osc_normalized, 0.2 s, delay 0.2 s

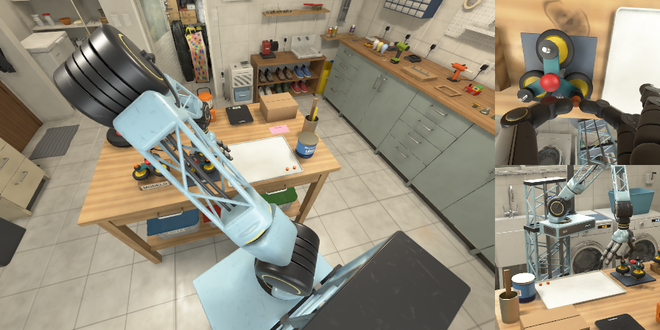R 657 -41 996, 0 0 -100, -34 -94 0, 9, tips 0 -20 157, 30 112 166, 0 13 158, -30 114 166. Camera 3 160 1713, 54 -37 -76, -56 -83 0

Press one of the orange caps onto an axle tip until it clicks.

[-0.001, 0.000, -0.020, 0.000, 0.000, 0.000, 1.00, 0.000, 0.000, 0.000, 0.000, 0.000, 0.000, 0.000, 0.000, 0.000, 0.000, 0.006, -0.006]
